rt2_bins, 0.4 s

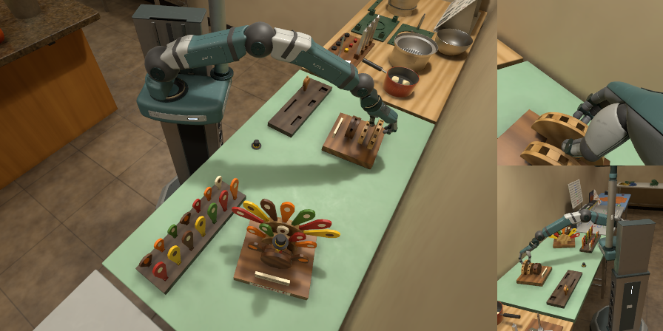R 42 786 122, -26 9 -96, 36 93 -1, 34, tips 15 22 125, 21 71 125, 4 71 126. Base. Camera 889 386 920, -60 -7 -80, -12 99 1

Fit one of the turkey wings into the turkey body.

0 153 121 152 130 124 124 165 128 128 128 128 128 128 128 128 128 128 128 128
